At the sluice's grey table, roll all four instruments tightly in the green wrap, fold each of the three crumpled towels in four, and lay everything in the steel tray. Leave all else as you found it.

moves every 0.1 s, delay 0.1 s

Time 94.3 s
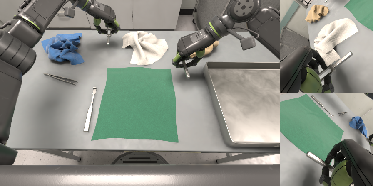C558 R542595336500600500400500491002t518534606i519557608m506545562r490542556l478542551e616566289 L468595388500599516400501495007t518469607i518438608m506455563r490458556l478458551e423559312 E500558

R499473499e499477501 L500473499e502476501
R499476499e500478501 L500476498e502478501
R500479499e500481500 L499479498e502480501
R500481499e500481500 L499482499e502481500
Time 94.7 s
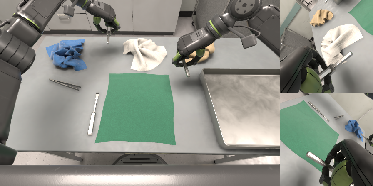C558 R542594336500600500400500491002t518534606i519557608m506545562r490542556l478542551e616565289 L468594388500599516400501495007t518469607i518438608m506455563r490458556l478458551e423558312 E500558

R499487499e500484499 L500486499e502484500
hold
hold
L499500498
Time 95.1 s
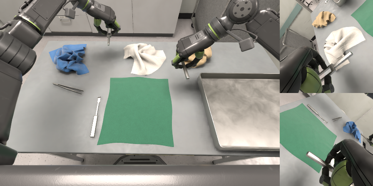C558 R542596336500600500400500491002t518534606i519557608m506545562r490542556l478542551e616565289 L468596388500599516400501495007t518469607i518438608m506455563r490458556l478458551e423558312 E500558

R500497499
hold
B498500500
B490501500
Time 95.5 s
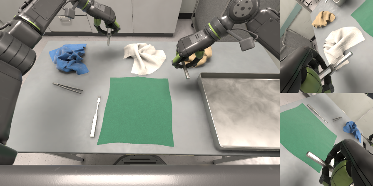C558 R542596336500600500400500491002t518534606i519557608m506545562r490542556l478542551e616565289 L468596388500599516400501495007t518469607i518438608m506455563r490458556l478458551e423558312 E500558

B476502499
R499496495501500500500 B461504498
B449505498
B444505498
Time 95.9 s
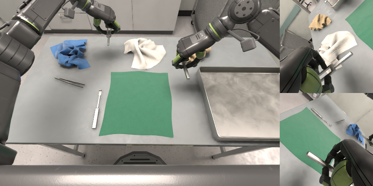C558 R542596334500600500400500491002t518534606i519557608m506545562r490542556l478542551e616565289 L468596387500599515400501496007t518469607i518438608m506455563r490458556l478458551e422558312 E500558

R499499499 B442505497
B446505497
B454504498
B466503499
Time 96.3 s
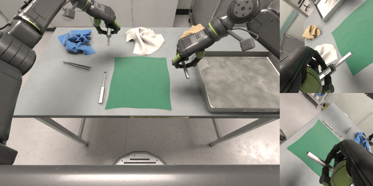C558 R542596336500600500400500491002t518534606i519557608m506545562r490542556l478542551e616565292 L468595389500599516400501495007t518469607i518438608m506455563r490458556l478458551e423558316 E500558

B480502499
hold
hold
hold
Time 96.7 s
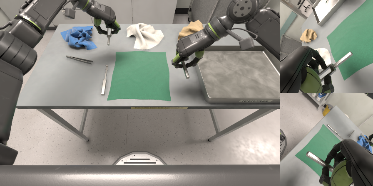C558 R542596337500600500400500491002t518534606i519557608m506545562r490542556l478542551e616565290 L468595389500599516400501495007t518469607i518438608m506455563r490458556l478458551e423558314 E500558

hold
hold
hold
hold
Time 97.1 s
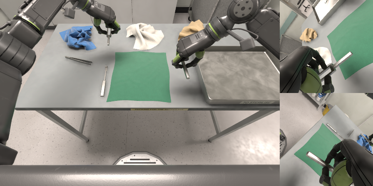C558 R542596336500600500400500491002t518534606i519557608m506545562r490542556l478542551e616565288 L468596388500599516400501495007t518469607i518438608m506455563r490458556l478458551e422558312 E500558

hold
hold
hold
R498499499500502500500 L499498497500499500500
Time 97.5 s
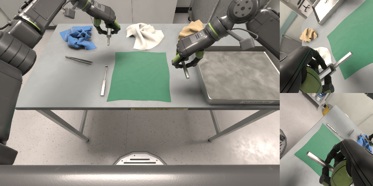C558 R542596336500600500400500491002t518534606i519557608m506545562r490542556l478542551e616565288 L468596388500599516400501495007t518469607i518438608m506455563r490458556l478458551e423558312 E500558

R496499499500504500500 L497499497500498500500
R493501500500507500500 L496500496500496500500
R489502502500510500500 L495500495500494500500
R487503502500513500500 L493500495500493500500
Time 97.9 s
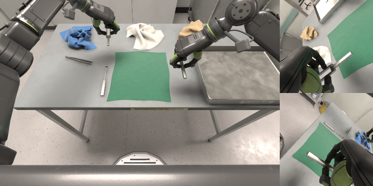C558 R541596336500600500400500497002t518534606i519557608m506545562r490542556l478542551e616566288 L467596387500599515400501492007t518469607i518438608m506455563r490458556l478458551e421559311 E500558

R485503502501514500500 L492500494500493500500
R485504502501515500500 L493501494500492500500
R484504502500516500500 L493501494500492500500
R484504503500516501500 L493501494500492499500
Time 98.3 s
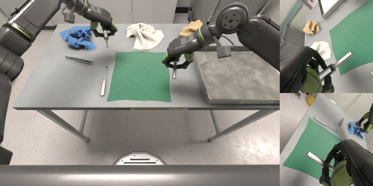C558 R535598338500600500402500518002t518534606i519557608m506545562r490542556l478542551e615566289 L464597385498599515402501481007t518469607i518438608m506455563r490458556l478458551e414561308 E500558

R485504503500516501500 L493500494500491499500
R485504503500516500500 L493500494500491500500
R485504502500515500500 L492501494500492500500
R485504503500515500500 L493501493500492500500
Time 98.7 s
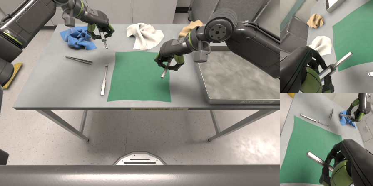C558 R528601339500600500409500541002t518534606i519557608m506545562r490542556l478542551e613568291 L461598383496599515405501468007t518469607i518438608m506455563r490458556l478458551e408562305 E500558

R485505502500516500500 L493501494501492500500
R485504502500516500500 L493501494500492500500
R485504502500516500500 L493501494500492500500
R485504503500516500500 L493500494500492500500
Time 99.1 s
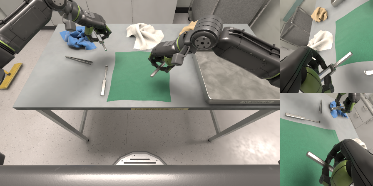C558 R521603341500600500423500564002t518534606i519557608m506545562r490542556l478542551e609569295 L458599381494599514410501455007t518469607i518438608m506455563r490458556l478458551e403563301 E500558

R485504503500516500500 L494500494500492500500
R485505502500515500500t500505499i501494497r500501500e482503512 L494500494500491500500
R485505502500515500500e482503512 L493501494500491500500e491497493
R485504503501516500500 L493501494500492500500
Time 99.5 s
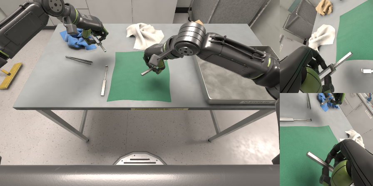C558 R514606343500600500440500580002t518534606i519557608m506545562r490543556l478542551e602571299 L455600379492599513417501444007t518469607i518438608m506455563r490458556l478458551e399564298 E500558

R485504503501516500500 L493500494500492500500t499496498i501507496r499499500
R485504503500516500500 L494500494500492500500
R486505502500516500500 L493501494500492500500
R486508502500515500500 L494501494500492500500
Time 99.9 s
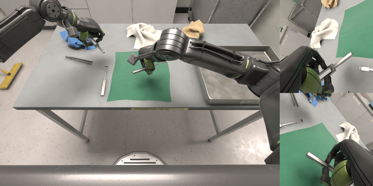C558 R508608345500600500461500592002t517534607i519557608m506545562r490543556l478542551e593574304 L452600377491599513425501434007t517469607i518438608m506455563r490457556l478458551e395563295 E500558

R485510502500515500500 L494501494500491500500
R485512502500515500500 L494501494500492500500
R487515502500515500500 L494501494500492501500
R488516501500514500500 L495500495500493501500
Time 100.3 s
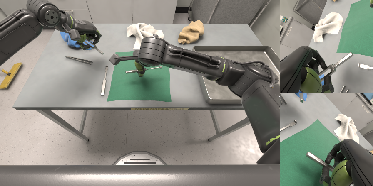C558 R501613346500600500483500599002t517534607i519557608m506545562r490543556l478542551e582578308 L448602374490599511433502425007t517469607i518438608m506455563r490457556l478458551e392563292 E500558

R490514501501512500500 L496499495500494500500
R493509500501508500500 L497499496500495500500
R496505499500505500500 L499499497
R499502500 L500499499500499500500
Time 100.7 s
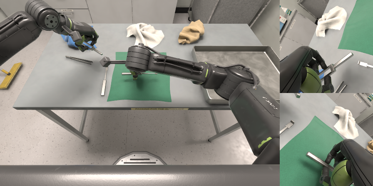C558 R497619347500600500499500600002t517534607i519557608m506545562r490543556l478542551e573582308 L447602373488599510440501420007t517469607i518438608m506455563r490457556l478458551e391563290 E500558

hold
hold
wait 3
R502498499 L502498499
hold
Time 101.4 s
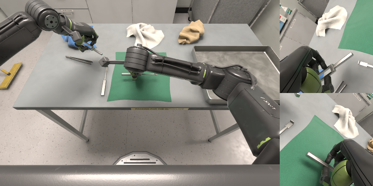C558 R496620347500600500500500600002t517534607i519557608m506545562r490543556l478542551e572582308 L446602373488599510440501420007t517469607i518438608m506455563r490457556l478458551e391563290 E500558

L502498499
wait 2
R501500499
R501502499
R501505499
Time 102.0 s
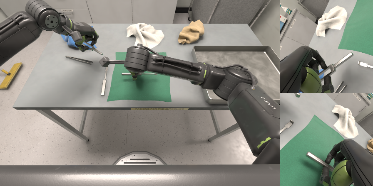C558 R497620347500600500500500600002t517534607i519557608m506545562r490543556l478542551e572582308 L447602373488599510440501420007t517469607i518438608m506455563r490457556l478458551e391563291 E500558

R501507499e501501499
R501509499e501501499
R501509499
R501509499
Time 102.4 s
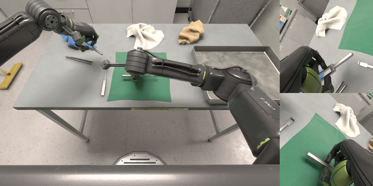C558 R497623347500600500500500600002t517534607i519557608m506545562r490543556l478542551e573583308 L447602373488599510440501420007t517469607i518438608m506455563r490457556l478458551e391563291 E500558

R501508499
R501505499
R501502499
hold
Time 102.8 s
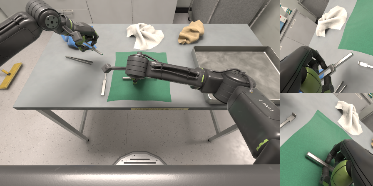C558 R497627347500600500500500600002t517534607i519557608m506545562r490543556l478542551e573585307 L447602373488599510440501420007t517469607i518438608m506455563r490457556l478458551e391563291 E500558

R501500499
R501499499
hold
Rt500504498i501495497
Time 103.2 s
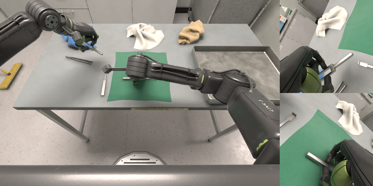C558 R497627347500600500500500600002t517534607i519557608m506545562r490543556l478542551e573585307 L447602373488599510440501420007t517469607i518438608m506455563r490457556l478458551e391563291 E500558

Rt500501499i500498499
Rt500499500i500501500
Rt500496501i500503500
Rt500495501i499505500
Rt500491499i499511499m500499505r500498503l501498502
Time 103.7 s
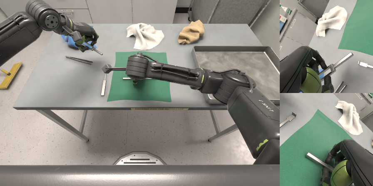C558 R497627347500600500500500600006t517532607i518559608m506545562r490543556l478542551e573585307 L447602373488599510440501420007t517469607i518438608m506455563r490457556l478458551e391563291 E500558

Rt500494499i499509500m500498507r500499503l500499502
Rt500497499m500499508r500498507l501498505 L501498499
Rm500500506l500500504
Rm500500505r500500504l500499502
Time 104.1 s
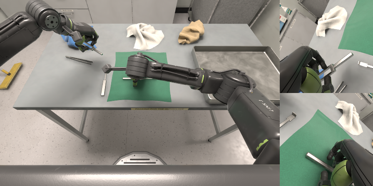C558 R497627347500600500500500600016t517525606i517569608m506543569r490541560l478540554e573585307 L447602373488599510440501420007t517469607i518438608m506455563r490457556l478458551e391563291 E500558

Rr500500502l500500502
Rr500500502
hold
Rr500500502l501500502
R501496499
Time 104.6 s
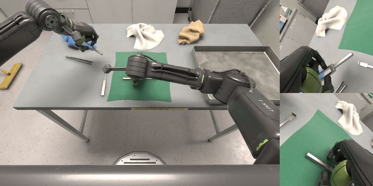C558 R497627347500600500500500600016t517525606i517569608m506543574r490541565l478540558e573585307 L447602373488599510440501420007t517469607i518438608m506455563r490457556l478458551e391563291 E500558

R501493499
R503487499
R505482499
R509478499500499500500
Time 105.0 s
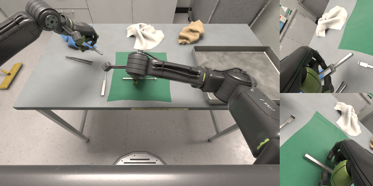C558 R497624347500600500500500600016t517525606i517569608m506543574r490541566l479540559e573584307 L447602373488599510440501420007t517469607i518438608m506455563r490457556l478458551e391563291 E500558

R514476498500497500500
R522476497500496500500
R529477496500495500500e531487496
R534479496500493500500e537484493
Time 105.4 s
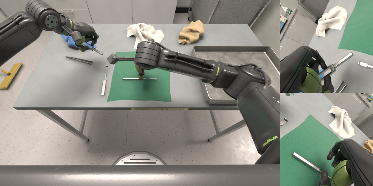C558 R503615346500600500496500600016t517525606i517569608m506543574r490541566l479540559e579580307 L447602373489599510440501420007t517469607i518438608m506455563r490457556l478458551e391563291 E500558

R537479496500492500500
R538480496500492500500 L504499497500499500500
R539481496500492500500 L508500494500497500500
R540484496500493500500 L515502491500495501500
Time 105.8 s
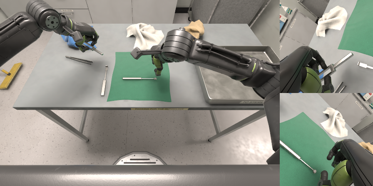C558 R520605345500600501484500599016t517525606i517569608m506543574r490541566l479540559e596574303 L447602372488599510442501419007t517469607i518438608m506455563r490457556l478458551e391563291 E500558

R540487495500493500500 L520503488500493501500
R541491495500493500500 L525504485500492500500
R542493495500494500500 L528505483500491500500
R542493496500494500500 L530506482500490500500
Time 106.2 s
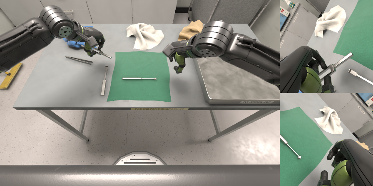C558 R538601343500600501473499596016t517525606i517569608m506543574r490541566l479540559e612569292 L456604367487599509451501413007t517469607i518438608m506455563r490457556l478458551e392565292 E500558

R542494496500494500500 L530506482500490500500e516505513
R542494495500494500500 L529506482500490500500e518504514
R541494495500494500500 L529505482500489500500
R536495496500494500500 L529506482500489500500
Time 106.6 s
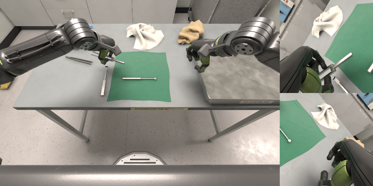C558 R556598342500600501464499593016t517525606i517569608m506543574r490541566l479540559e625564276 L469607360486599507465501406007t517469607i518438608m506455563r490457556l478458551e398567297 E500558

R531495497500495500500 L529506482499490500500
R521496498500497500500 L529506483499490500500
R513497498500498500500 L529506483500490500500
L529507483500490500500
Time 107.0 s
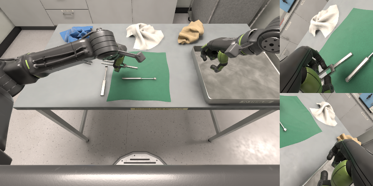C558 R568597341500600500458500591016t517525606i517569608m506543574r490541566l479540559e631560265 L482611353485599504480501402007t517469607i518438608m506455563r490457556l478458551e409571304 E500558

L529508484500491500500
R499499499 L529509486500492500500e533506511
L528510488500493500500
L525508489500494500500
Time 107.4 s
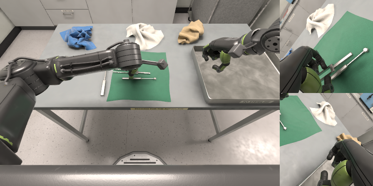C558 R569597341500600500458500591016t517525606i517569608m506543574r490541566l479540559e631560264 L495615346484599502493501400007t517469607i518438608m506455563r490457556l478458551e423575309 E500558

L522507491500496500500
L515505493500497500500
L508503496
L503501498500499499500
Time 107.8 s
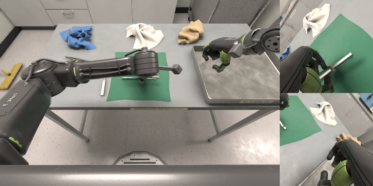C558 R569597341500600500458500591016t517525606i517569608m506543574r490541566l479540559e631560264 L503618343484599501499501400007t517469607i518438608m506455563r490457556l478458551e434578311 E500558

hold
L499499499500500500500
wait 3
R498499499
L498499499
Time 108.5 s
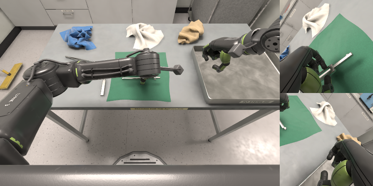C558 R568597341500600500458500591016t517525606i517569608m506543574r490541566l479540559e631560264 L504618343484599501500501400007t517469607i518438608m506455563r490457556l478458551e435579311 E500558

hold
R498499499
hold
hold
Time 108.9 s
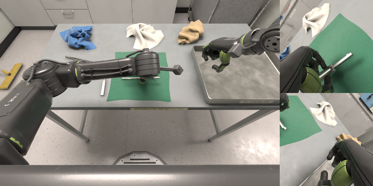C558 R568597341500600500458500591016t517525606i517569608m506543574r490541566l479540559e631560264 L504618343484599501500501400007t517469607i518438608m506455563r490457556l478458551e435579310 E500558

L499500499
L498501500
L498504500
L498506500
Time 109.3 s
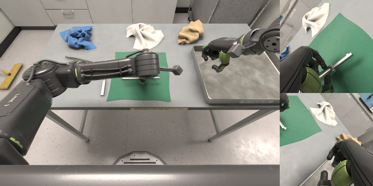C558 R568597341500600500458500591016t517525606i517569608m506543574r490541566l479540559e631560264 L503619343484599501500501400007t517469607i518438608m506455563r490457556l478458551e435579310 E500558

L498507501
L498508501
L499508501
L499507501
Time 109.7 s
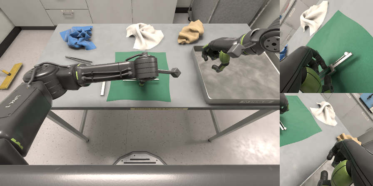C558 R568597341500600500458500591016t517525606i517569608m506543574r490541566l479540559e631560264 L503623344484599501500501400007t517469607i518438608m506455563r490457556l478458551e434581310 E500558

L499504500
L498502500
hold
hold
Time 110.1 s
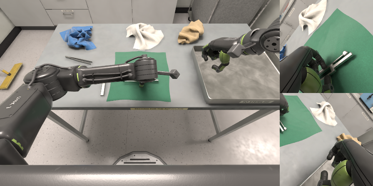C558 R568597341500600500458500591016t517525606i517569608m506543574r490541566l479540559e631560264 L503625344484599501500501400007t517469607i518438608m506455563r490457556l478458551e434582309 E500558

hold
Lt500498499i501504498
Lt501500500i500501500
Lt500502500i500498500
Lt499505501i499496500
Lt499507501i499492500m500501503r500501502l500501501
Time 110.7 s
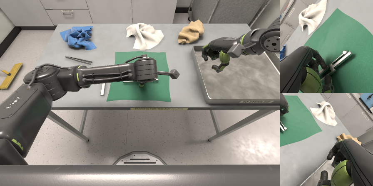C558 R568597341500600500458500591016t517525606i517569608m506543574r490541566l479540559e631560264 L503625344484599501500501400008t518470607i518438608m506455563r490457556l478458551e434582309 E500558

Lt499505500m500500506r500500504l500502504
Lm500501507r500501504l500501503
Lm500500506l501501505
Lt500500499m500500505r500503504l501501504
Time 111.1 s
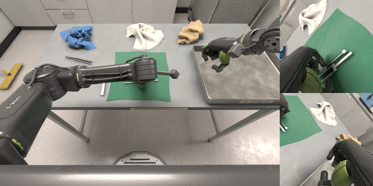C558 R568597341500600500458500591016t517525606i517569608m506543574r490541566l479540559e631560264 L503625344484599501500501400018t517476607i517430608m506456569r490458560l478460554e434582309 E500558

Lr500502504l501501504
Lm500500502r500501504l500500502
Ll500500502
Lr500500502
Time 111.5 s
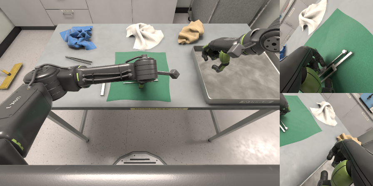C558 R568597341500600500458500591016t517525606i517569608m506543574r490541566l479540559e631560264 L503625344484599501500501400018t517476606i517430608m506456574r490460565l478461559e434582309 E500558

L499498499t500499500i500501499
L499496499
L498492499i500501500
L497487499
L495484499500502499500
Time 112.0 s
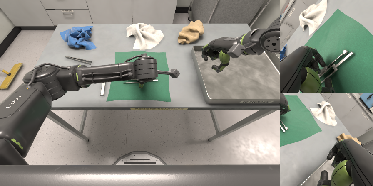C558 R568597341500600500458500591016t517525606i517569608m506543574r490541566l479540559e631560264 L503624344484599501500501400017t517475606i517431607m506456574r490460566l478461560e434581309 E500558

L493484498500505499500e489489502
L490485498500508499500
L487488497499511498500
L485492497498514498500
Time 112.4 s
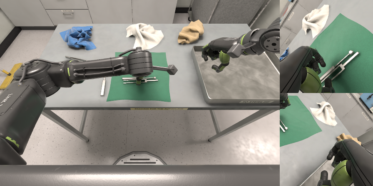C558 R568597341500600500458500591016t517525606i517569608m506543574r490541566l479540559e631560264 L500618344486599502493501400017t517475606i517431608m506456574r490460566l478461560e429578310 E500558

L484493497499516497500
L484494497499516497500
L483494497498516497500
L483494498498516497500
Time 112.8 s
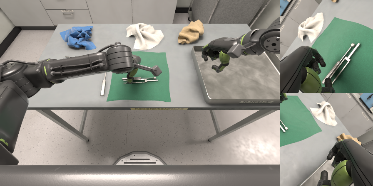C558 R568597341500600500458500591016t517525606i517569608m506543574r490541566l479540559e631560264 L494615343490599503471500404017t517475606i517431608m506456574r490460566l478461560e416575306 E500558

L483494497499517497500
L483495497499517497500
L483494497498516497500
L483494497498516497500
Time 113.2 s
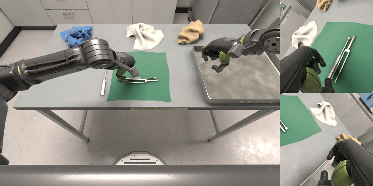C558 R568597341500600500458500591016t517525606i517569608m506543574r490541566l479540559e631560264 L487613342494600502447499415017t517475606i517431608m506456574r490460566l478461560e403573300 E500558

L483494498499516497500
L483496498499517498500e480490486
L483499497499517498500
L484502497499516499500
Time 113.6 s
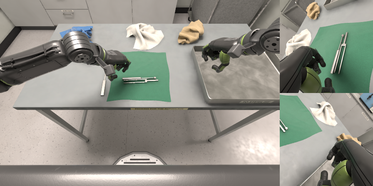C558 R568597341500600500458500591016t517525606i517569608m506543574r490541566l479540559e631560264 L480611341498600501428499431017t517475606i517431608m506456574r490460566l478461560e394569293 E500558

L485504498500517499500
L485505498500517499500
L484507498500517500500
L485508498500517500500
